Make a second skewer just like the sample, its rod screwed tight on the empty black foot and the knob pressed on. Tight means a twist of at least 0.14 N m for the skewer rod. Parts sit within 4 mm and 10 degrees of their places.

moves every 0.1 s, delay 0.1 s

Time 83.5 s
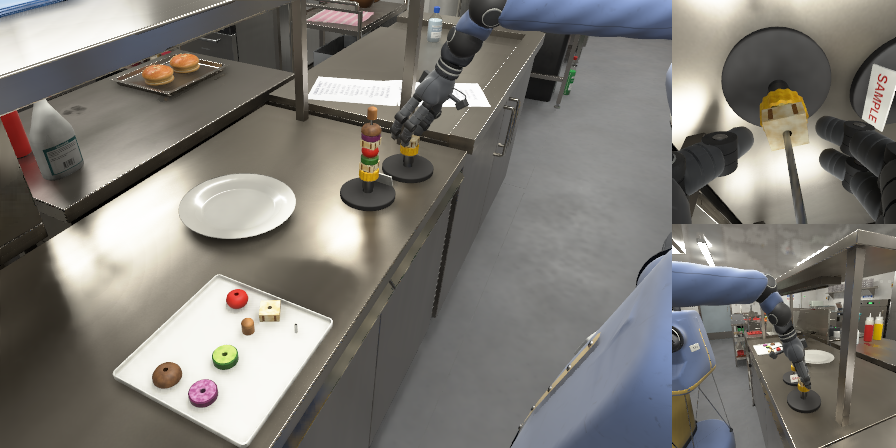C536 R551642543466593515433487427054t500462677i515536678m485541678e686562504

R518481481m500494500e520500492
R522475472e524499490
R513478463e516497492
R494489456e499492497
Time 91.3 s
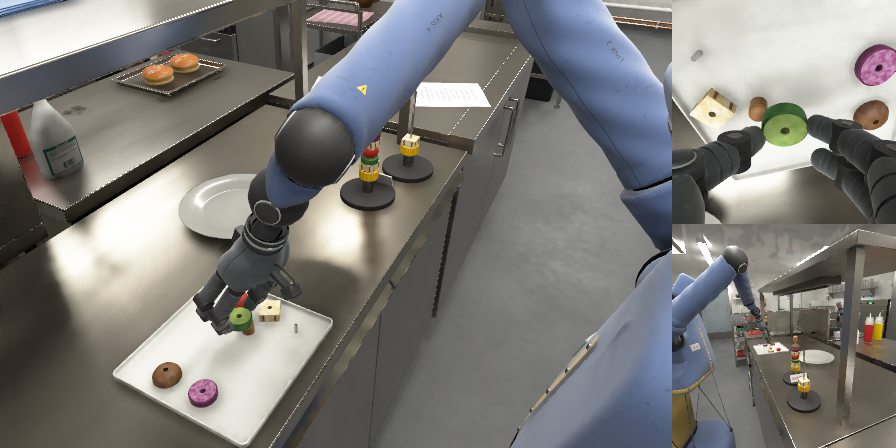C536 R465644399467593518431489429037t500472680i515528681m485535678e565521455

R529479539e544490527
R529478538e545493527
R528478538e545495527
R528479539e546496525
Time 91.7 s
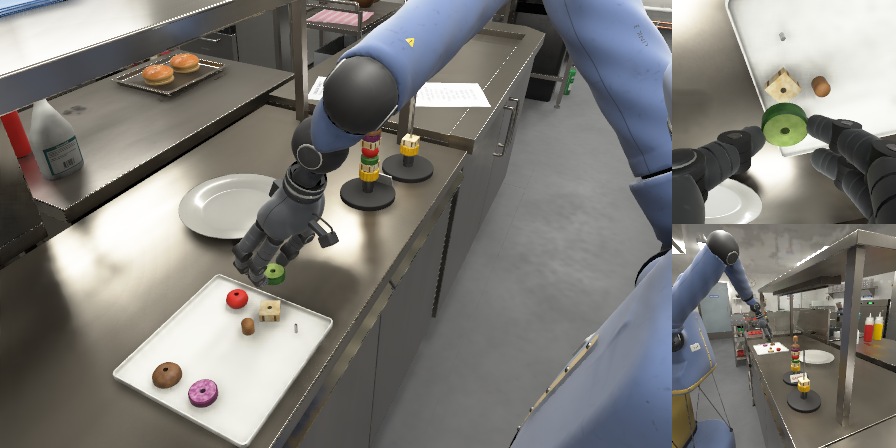C536 R479634418467593518431489428037t500472680i515528681m485535678e586517467

R528479539
R528478538
R527478538e547500520
R528478538e549500517
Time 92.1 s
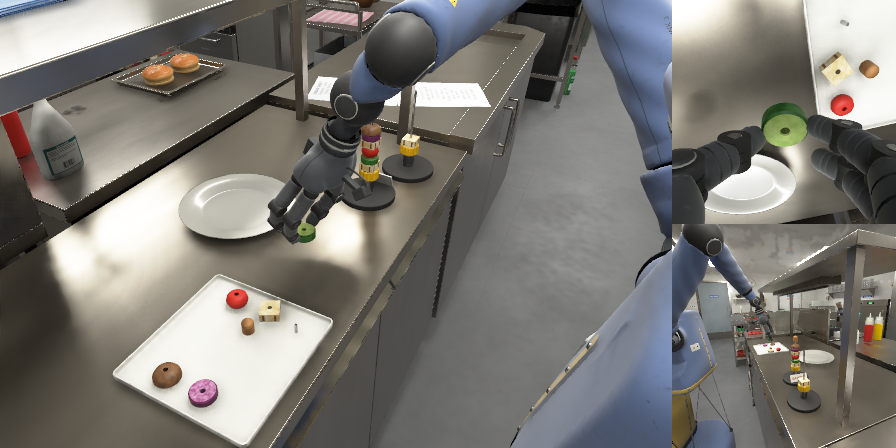C536 R491625435467593517431489429037t500472680i515528681m485535678e607517477

R528478538501500500500e549502516
R528478538e548504515
R528478539e547505513
R528478539e546507512
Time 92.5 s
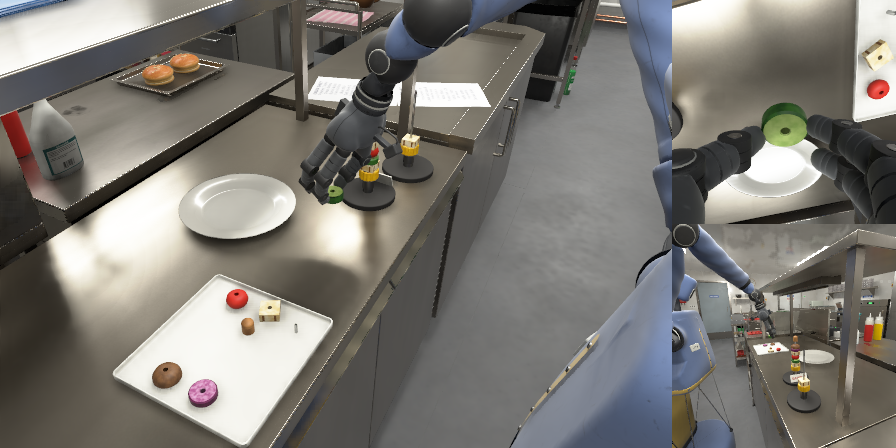C536 R503617450467593518431489428037t500472680i515528681m485535678e629518483

R527478538e544508510
R527478538501500499500e542508508
R527479538e541509507
R527480539e540510506
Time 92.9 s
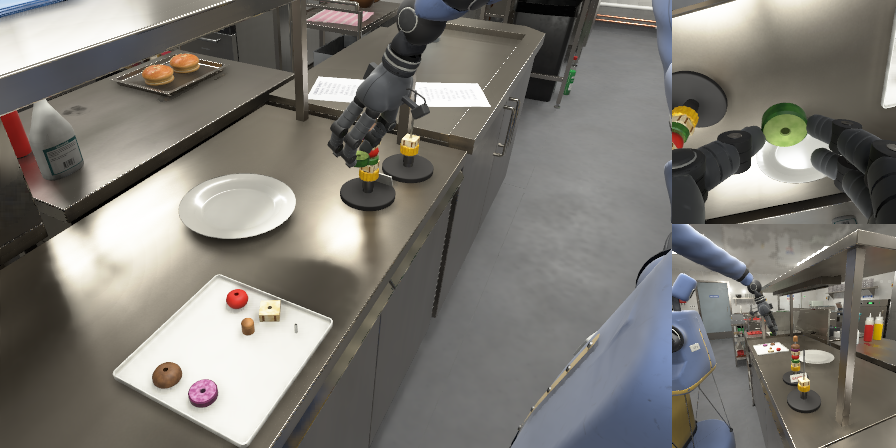C536 R517607470467593518432489428037t500472680i515528681m485535678e649521486

R526482541e537511506
R525484543e534512506
R524486544e531513506
R523488545e528514505
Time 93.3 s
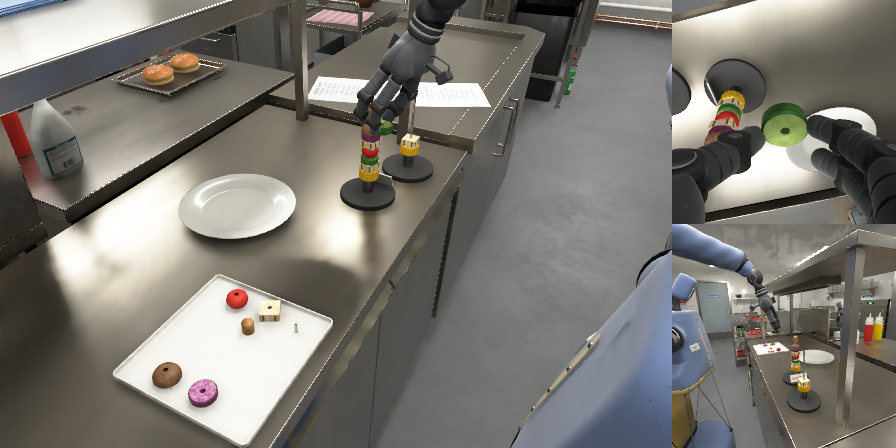C536 R528601488467593517432489428037t500472680i515528681m485535678e664526488

R522490546e525514505
R520493546e521513506
R518495548501500500500e518513506
R517497549e515514506
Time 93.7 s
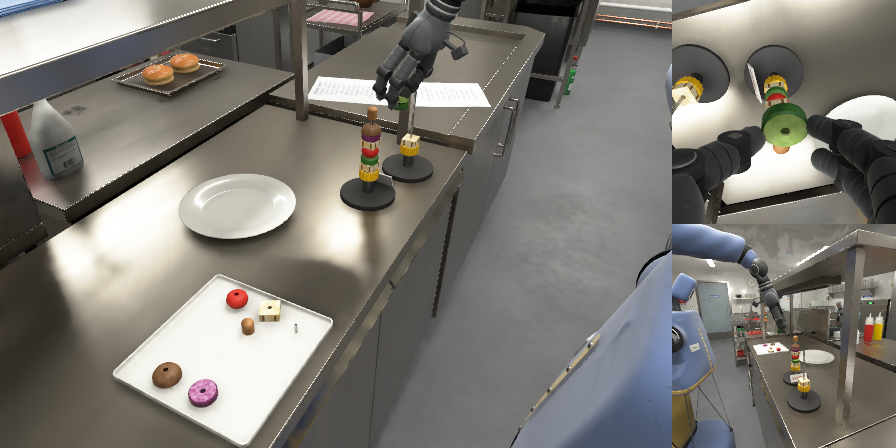C536 R537598507467593517432489428037t500472680i515528681m485535678e673532490

R517498548e512513506
R516499548e509512506
R515499548e507511506
R515499546e505510505
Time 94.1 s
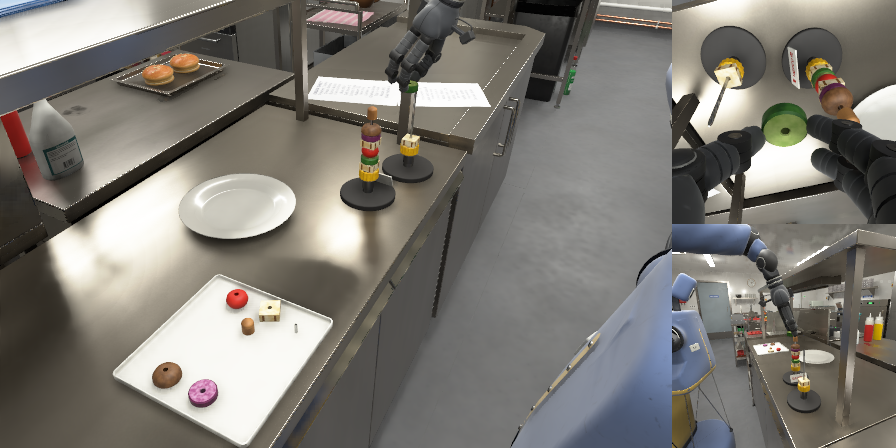C536 R545598531467593517432489428037t500472680i515528681m485535678e678537492

R513499539e503508505
R509499527e501506504
R504499515e500504503
R501499504
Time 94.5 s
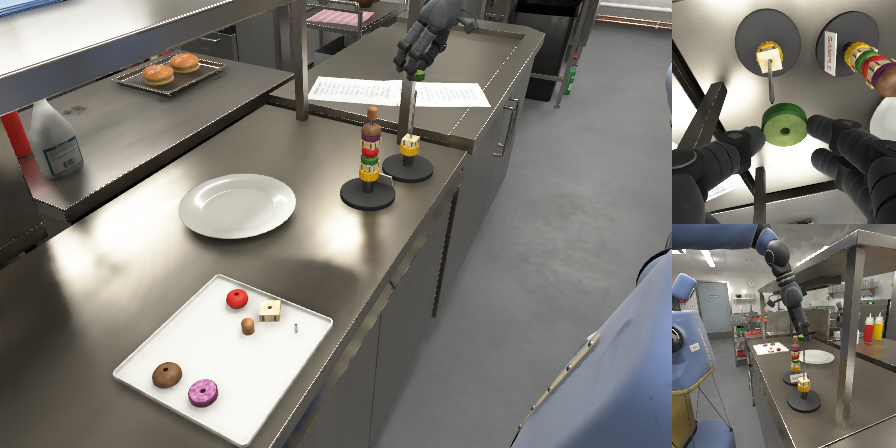C536 R550599544467593517432489428037t500472680i515528681m485535678e679539493

hold
hold
hold
hold
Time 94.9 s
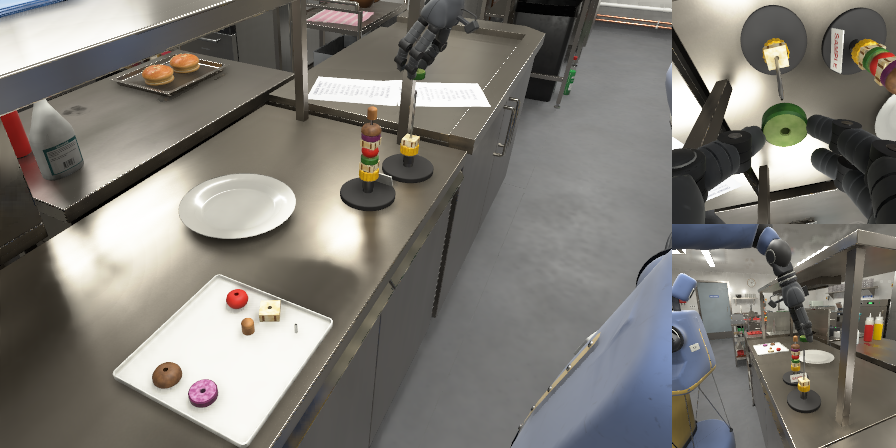C536 R550599544467593518431490428037t500472680i515528681m485535678e679539493

R499497498
hold
hold
hold
R501506497500499498500
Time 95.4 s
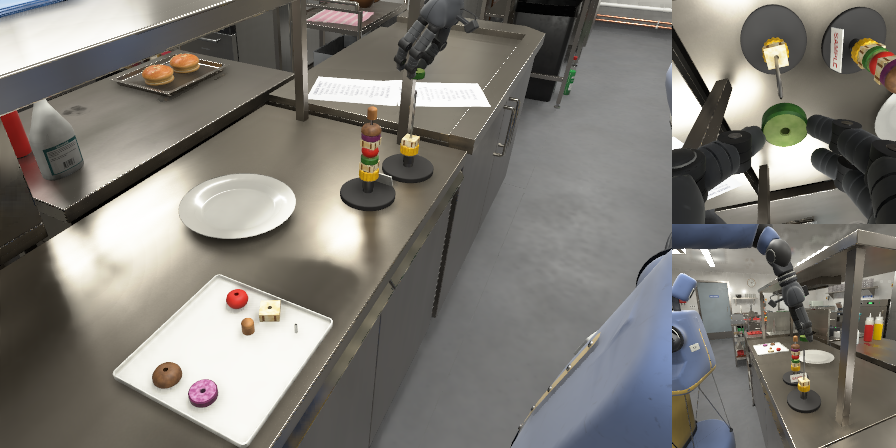C536 R550598544467593518431490428037t500472680i515528681m485535678e679538493

R502514496500499497500
R501517497500500498500
R501516498
R501515498
